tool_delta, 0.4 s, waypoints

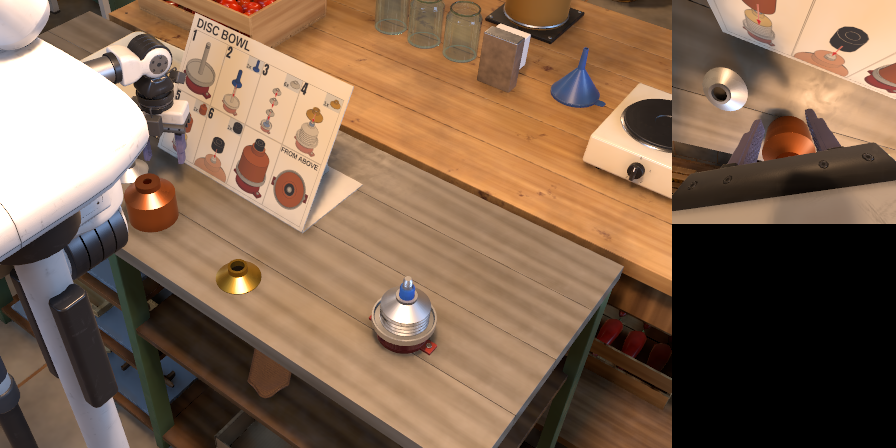R -330 996 1262, -1 100 -1, 99 1 -13, 58. Base. Camera 1087, 1 68 73, 100 -1 0

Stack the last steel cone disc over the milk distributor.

R537414527500500499499 B500500500
